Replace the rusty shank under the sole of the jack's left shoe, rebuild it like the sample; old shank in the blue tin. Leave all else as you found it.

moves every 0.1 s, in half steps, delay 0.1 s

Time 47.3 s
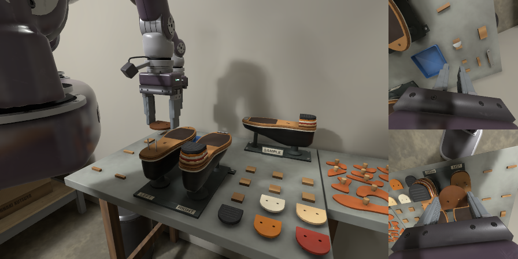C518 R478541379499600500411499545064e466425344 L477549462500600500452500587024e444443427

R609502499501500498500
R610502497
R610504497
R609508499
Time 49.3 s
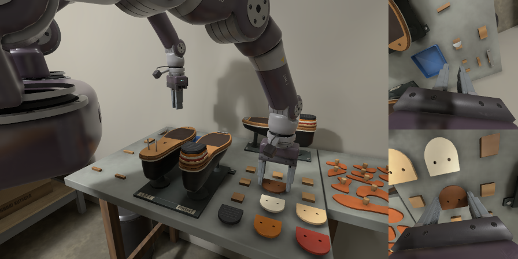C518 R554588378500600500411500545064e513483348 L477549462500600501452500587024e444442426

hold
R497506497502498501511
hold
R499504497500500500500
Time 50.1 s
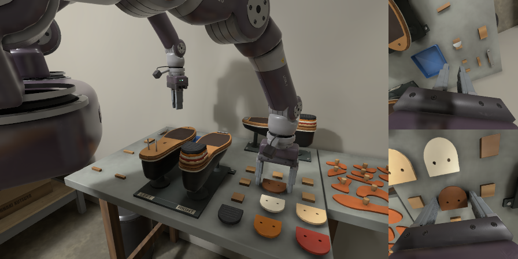C518 R554587378500600500411500545075e513483348 L478549462500600500452500587024e444442427

R492428499
R482408503500500500505
R467402504
R452404506
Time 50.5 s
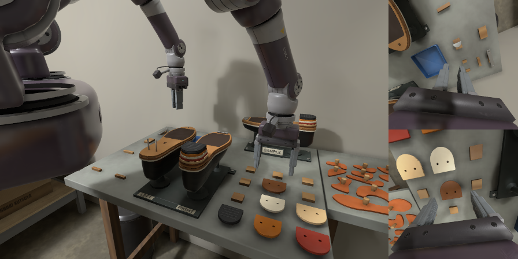C518 R551572379500600500411500545080e511470348 L478549462500600500452500587024e444442427

R441408507
R431418507
R422426509
R413438508
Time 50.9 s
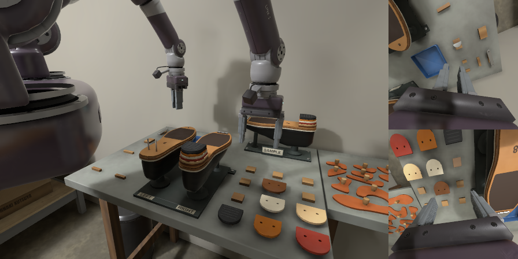C518 R539554381501600500411500545080e502451347 L477549462500600500452500587024e444442427

R407450510499502502500
R400464510
R396476511499504502500
R393486512499504502500
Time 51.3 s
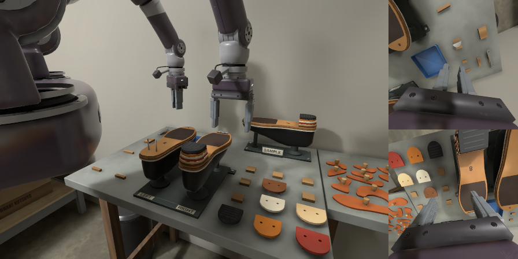C518 R519545384501600500411500546080e489438347 L477549462500600500452500587024e444443427

R391492512
R391494512499502502500
R391496512499504502500
R392502510499504502500
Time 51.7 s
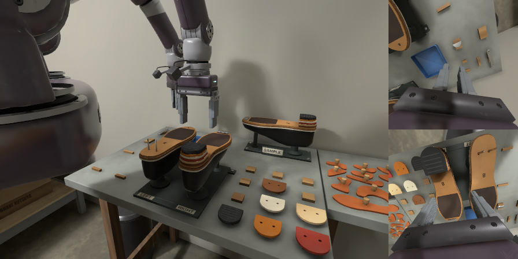C518 R496543387501600500412501548080e477432349 L477549462500600500452500587024e444443427

R394510511499504502500
R411526510
R439550506501502503500
R468560500
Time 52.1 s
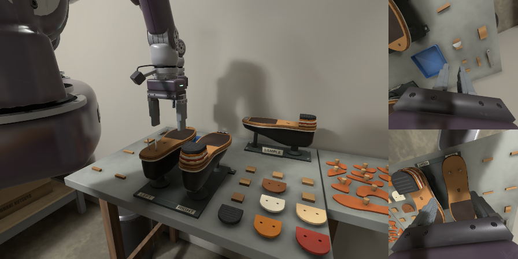C518 R475549391501600500413501550080e465434354 L477549462500600500452500587024e444443427

R488554498
R497542497
R497530495
R499518497
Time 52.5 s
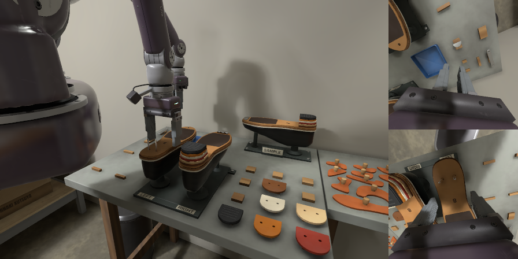C518 R474558391500600500413500550080e465440358 L478549462500600500452500587024e444443427

R499508497
hold
hold
R499498497500500500460
R499498497500500500460
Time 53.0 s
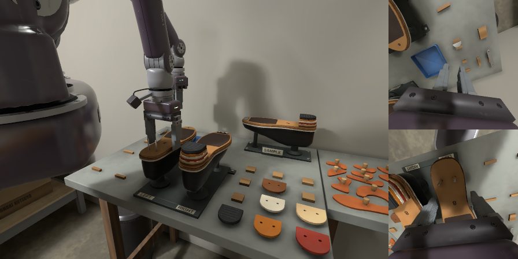C518 R474560391500600500413500550080e465442359 L477549462500600500452500587024e444443427

R499498497500500500460
R499500497500500500490
R499500497500500500490
R499500497500500500490
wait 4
R498490499
R498478499
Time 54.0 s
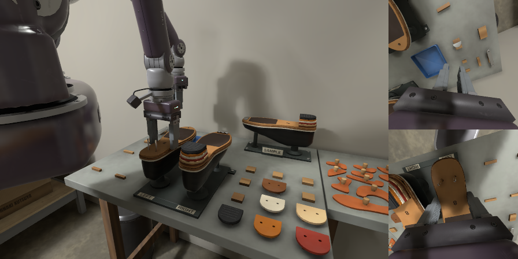C518 R474560391500600500413500550065e465442359 L477549462500600500452500587024e444443427

R500462500
R500452500
R498448499
R503448499 L499496496
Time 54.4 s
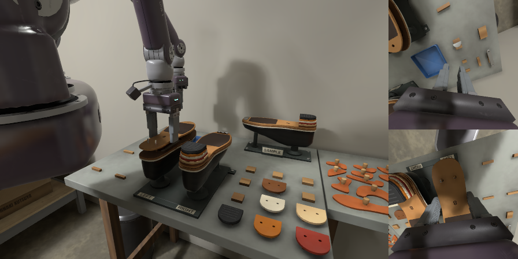C518 R474552391500600500413500550065e464435355 L477549462500600500452500587024e444443427

R522450490 L498498485500496500500
R545456477 L497498470503492499500
R568474465 L497496442506488495500
R583490457500500500500 L496496419506482494500
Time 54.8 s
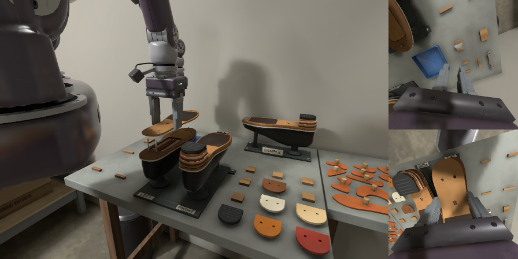C518 R479544389499600500413500550065e466430350 L477549460500600501449499586024e444441425

R588498454 L492496405506478494500
R590502455 L492496399506476494500
R589502457 L491496396506474494500
R587502456 L491498396507474492500
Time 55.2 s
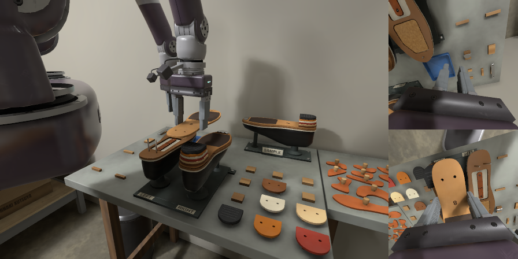C518 R497543380498600500413499550065e476430345 L476549441505600507437498577024e443434414

R582502459 L491498396507476492500
R575502463501500498500 L491498396506476494500
R555502471 L491496396506474494500
R535500482 L491498396507474492500
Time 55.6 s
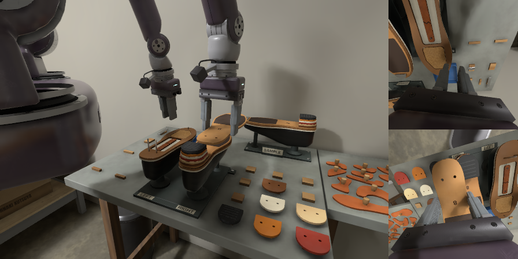C518 R516544370498600500413499550065e488432339 L473549417508599514422497562024e439430394

R515498492 L490500407507474492500
Re504502501 L490506417507474492500e476516444
L492524424504482495500e503518457
L496540432501492498500
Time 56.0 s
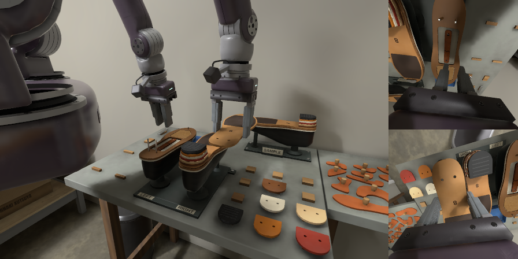C518 R519543368499600500413499550065e489432339 L472549400511597521412499548024e433432384

L499540451
L498530472
L497516489
R496498499
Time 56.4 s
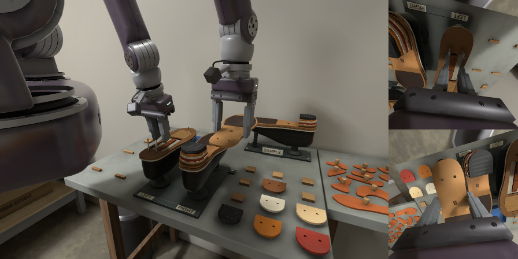C518 R519544368499600500413499550065e489432339 L471557389510597522411499545024e436438378

hold
hold
hold
hold
hold
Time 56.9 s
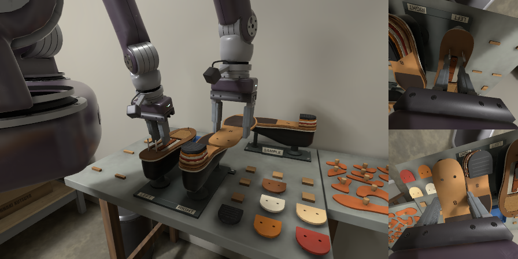C518 R519544368499600500413499550065e489432339 L471557389510597522411499545024e436439378

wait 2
L500508500
L500518500
L500520500499500497500
L499518497
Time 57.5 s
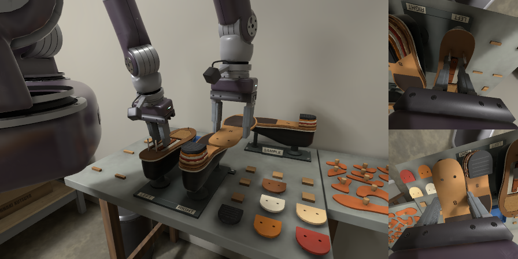C518 R519544368499600500413499550065e489432339 L471559389510597522411499545024e437440378

L499510497
L498504499
L498504499500500500476
hold
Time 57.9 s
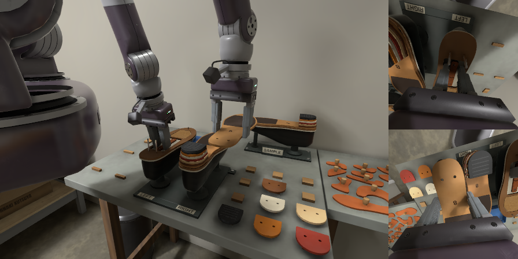C518 R519544368499600500413499550065e489432339 L471561389511597522411500545019e437442378

hold
hold
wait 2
L498496499
L498488499
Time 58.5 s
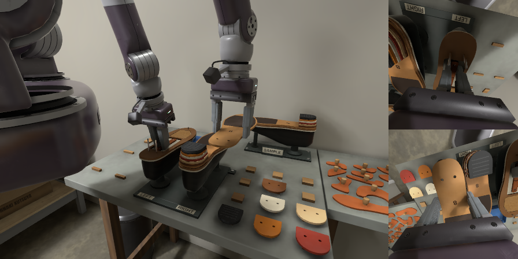C518 R519544368499600500413499550065e489432339 L471561389511597521411500545014e437442378

L500478500
L499468502
L503456511
L509448526500502500500
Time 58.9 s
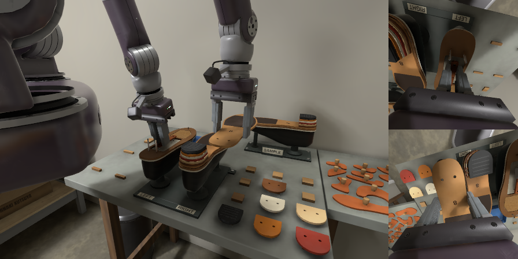C518 R519544368499600500413499550065e489432339 L472557389512597521411501545014e436439378

L516462541500512500500
L521480553502526501500
L530492572502534501500
L535498589502536501500
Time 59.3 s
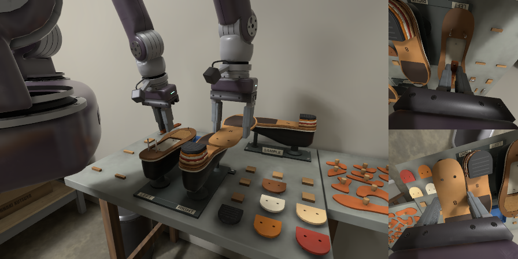C518 R519544368499600500413499550065e489432339 L475550397513597520416501553014e436433383

L541500597502536501500
L539500594503534499500
L533498575503528499500
L524496556503522499500
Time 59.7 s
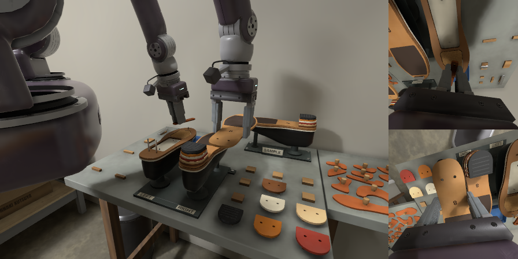C518 R519544369499600500413499550065e489432339 L485550418518597515434501575014e447432400

L521496546501518498500
L519498546500518500500
L517502545500518500500
L518500543501518498500
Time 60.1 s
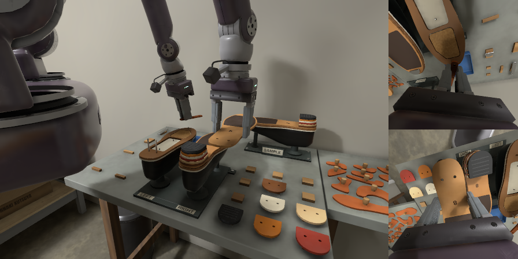C518 R519544368499600500413499550065e489432339 L488550427520597513444500583014e452431407

L518498541501520498500
L518500541501520498500
L519514546501524498500
L523528553501528498500
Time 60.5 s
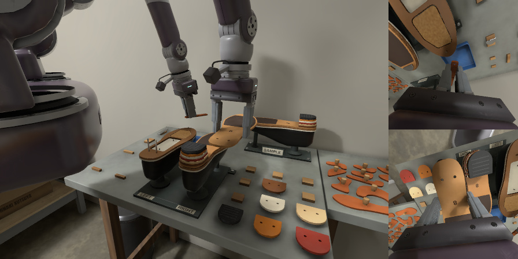C518 R519544368499600500413499550065e489432339 L493551437522597510455500589014e452434413

L523554553500526500500
L518578548502524501500
L514588536503520499500
L509588524503518499500
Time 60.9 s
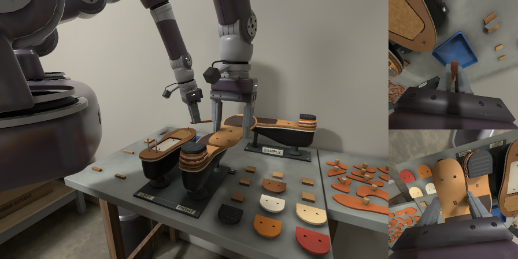C518 R519544369499600500413499550065e489432339 L498565449523597505475501597014e457451425

L505570512503516499500
L502546507501510498500
L501520503
L499506497
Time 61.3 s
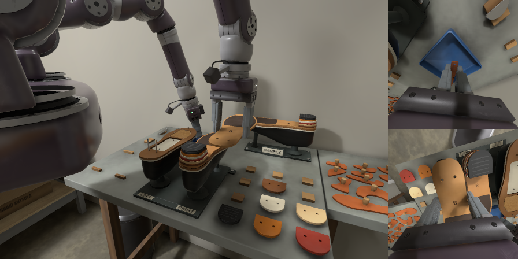C518 R519544369499600500413499550065e488432339 L500578452524597503483501599014e459462429

hold
L499498497
hold
L498504499500502500500
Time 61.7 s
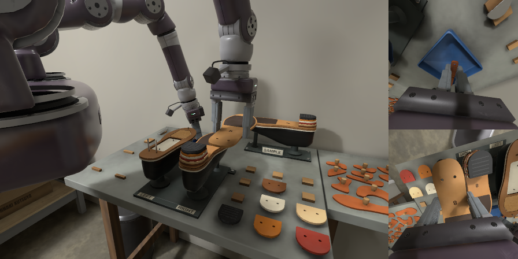C518 R519544368499600500413499550065e489432339 L500579452524597504483501599014e459462429

L497512497
L495528496
L495540496502500501500
L496540499
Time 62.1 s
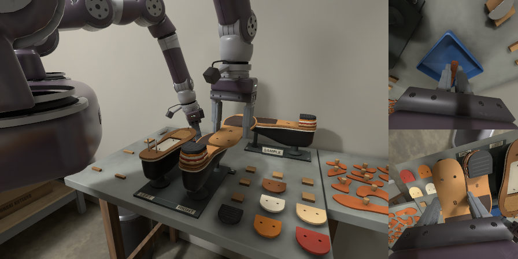C518 R519544369499600500413499550065e489432339 L499582452524597503484501599014e460465429

L496532499
L498516499
L499504497501500498511
hold
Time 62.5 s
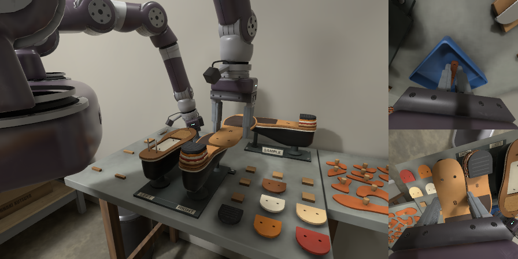C518 R519544369499600500413499550065e489432339 L499589452524597504484500599014e460471430

hold
hold
hold
L498490499
L498478499
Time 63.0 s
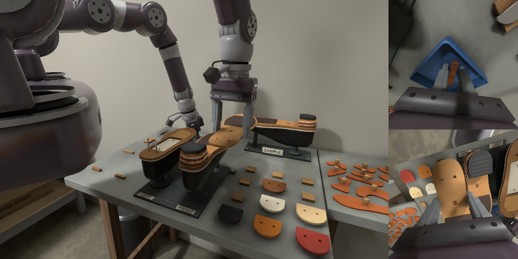C518 R519544369499600500413499550065e489432339 L499589452524597504484500599025e460471430

L499454497
L497432497
L484426512499498502500
L468434530499492502500
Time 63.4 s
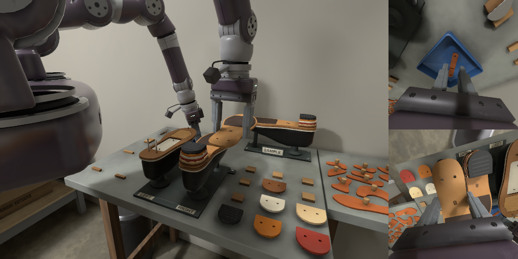C518 R519544369499600500413499550065e489432339 L499578452524597504484500599025e459463429

L461456538497482503500
L463480537494470506500
L457496543493462508500
L448500553495462509500
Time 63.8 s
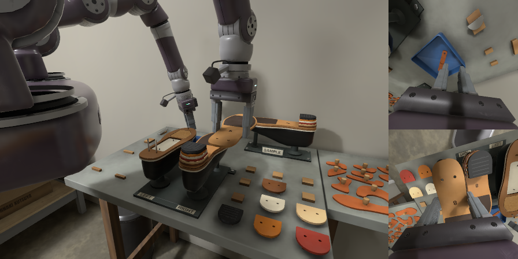C518 R519544369499600500413499550065e489432339 L491571460521598505468502595025e453456432

L442500557495462509500
L440500559496462507500
L441500559496462507500
L441500559496462507500
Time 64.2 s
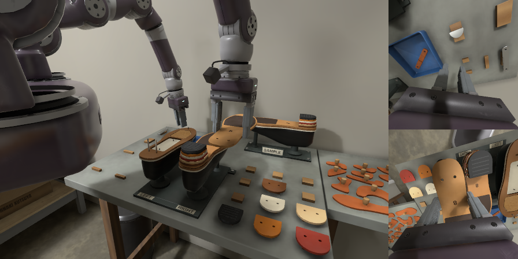C518 R519544369499600500413499550065e489432339 L480571473514599505443503582025e448457438

L442502557495462509500
L442500557495462509500
L443500555496462507500
L445500554496462507500
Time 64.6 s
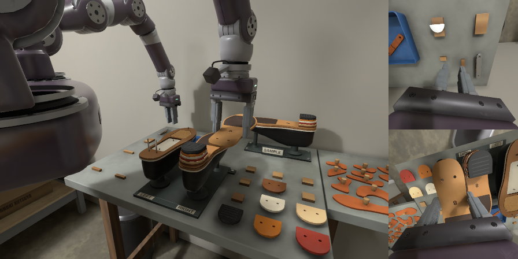C518 R519544369499600500413499550065e489432339 L468572486507600504422503563025e441461445

L455502544494462506500
L464506533496464507508
L468524530498472506500
L464546533499484504500
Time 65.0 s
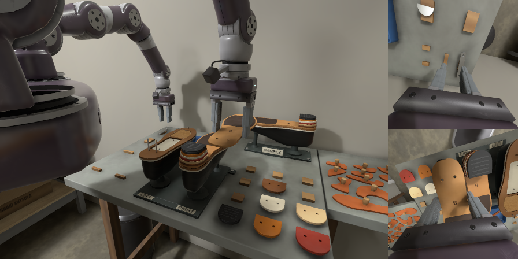C518 R519544369499600500413499550065e489432339 L459574496501600501408501540033e436467450

L473550525499494502500
L488542511
L497524501
hold
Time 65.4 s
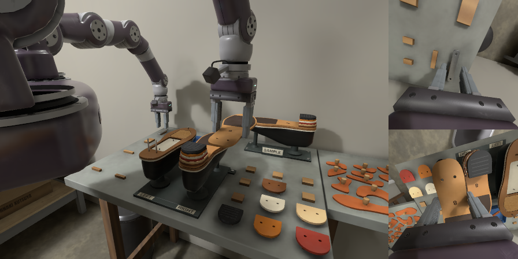C518 R519544369499600500413500550065e489432339 L454584500500600500406500535033e433479453

hold
hold
L499498497
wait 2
L499496496
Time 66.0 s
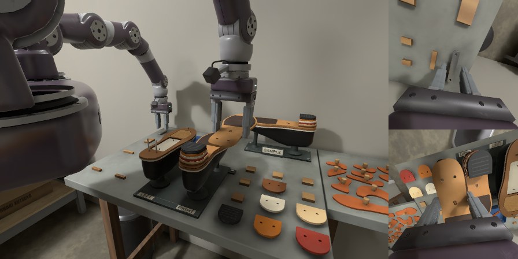C518 R519544369499600500413499550065e489432339 L454584500500600500407500535033e433480453

hold
hold
hold
L501506498
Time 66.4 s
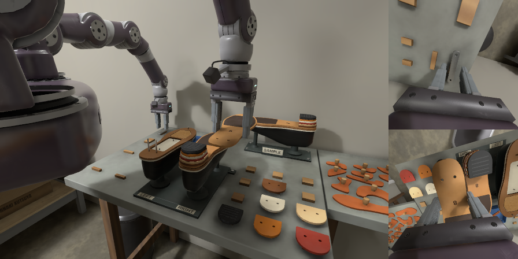C518 R519544369499600500413499550065e489432339 L454584500500600500407500536033e433480453

L499516496500502500500
L499518496
L499516496500502500500
L499510497
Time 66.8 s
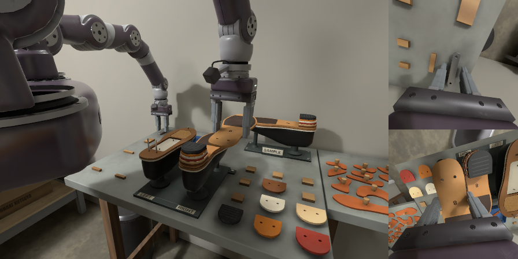C518 R519544369499600500413499550065e489432339 L455587500500600500407500536033e433482453

hold
hold
L499496497500500500466
hold
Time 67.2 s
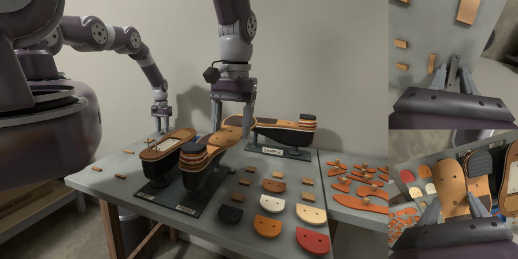C518 R519544369499600500413499550065e489432339 L454589500500600500407500537032e433484453

hold
hold
L501496496
L501482496
L499464496
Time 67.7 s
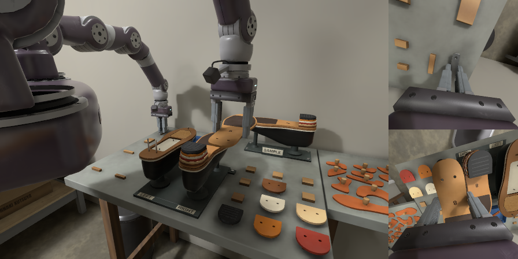C518 R519544369499600500413499550065e489432339 L455588500500600500407500537014e433484453

L501440490
L503424478
L509418451500502500500
L514424423498504499500
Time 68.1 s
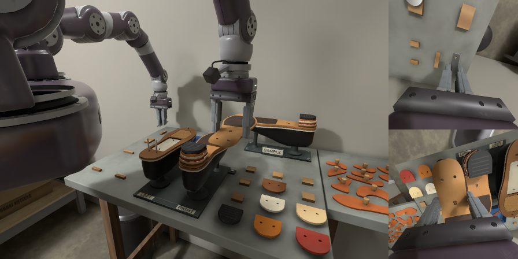C518 R519544369499600499413499550065e489432339 L455576497500600501407500537014e433472452

L517436405498506499500
L519446399497506501500
L520450397497504501500
L519450395498504499500
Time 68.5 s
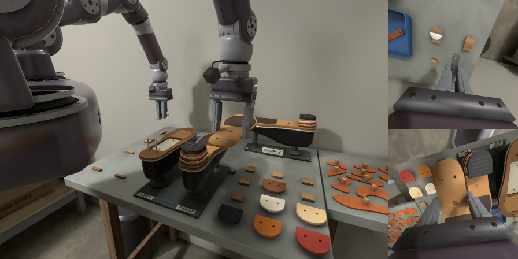C518 R519544369499600499413499550065e489432339 L459562475500600501409500541014e437448440

L519450393498506499500
L519452393
L519456393497504501500
L520462391498506499500
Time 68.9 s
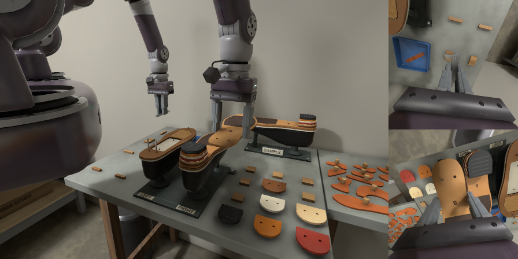C518 R519544369499600499413499550065e489432339 L462553456501600501410500543014e439437430

L520470389498504499500
L521478387
L521486387
L522492385
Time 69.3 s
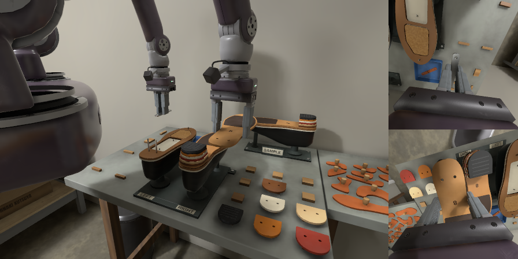C518 R519544369499600499413499550065e489432339 L466548433500600501411500545014e442428416

Re498500499 L520496385e530486438
L522498385
L522502385
L520512389
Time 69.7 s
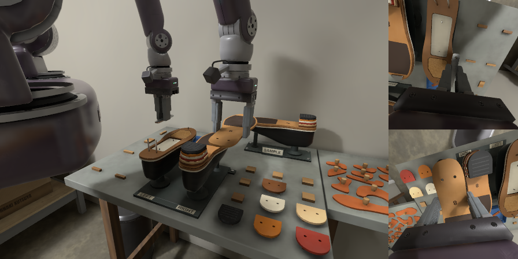C518 R519544368499600499413499550065e489432339 L471548406500600501411500545014e449425398

L513536412
L509560440
L504554468
L502536488
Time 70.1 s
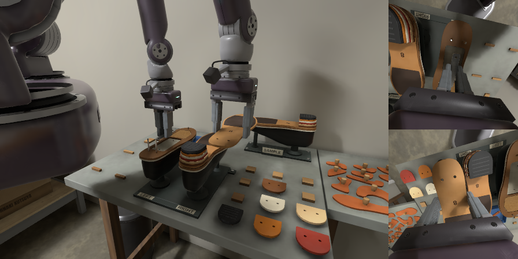C518 R519544368499600500413499550065e488432339 L473556393500600500411500545014e456430391

L499516497
L498504499
hold
hold
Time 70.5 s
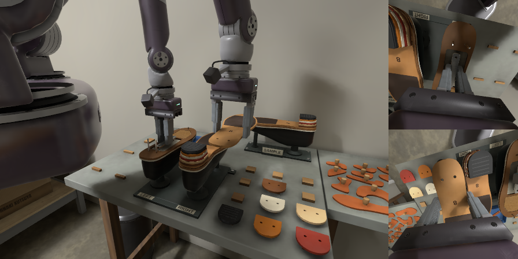C518 R519544368499600500413499550065e488432339 L473559392500600500411500545014e459434390

hold
hold
L498500499
hold
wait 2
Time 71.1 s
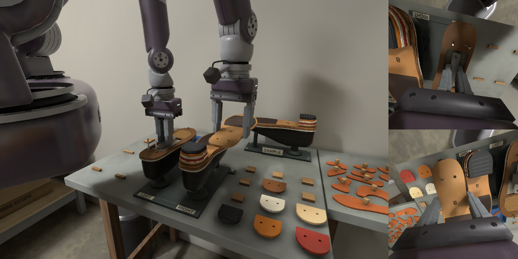C518 R519544368499600500413499550065e489432339 L473560392500600500411500545014e459434390

L497500501
hold
L497504501
L497508501
L498510499
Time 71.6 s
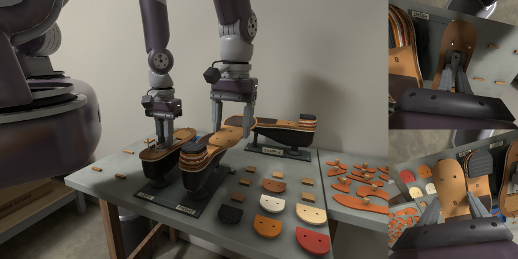C518 R519544368499600500413499550065e489432339 L473561393500600500411500545014e460435391

L498508499
L498504499
hold
hold
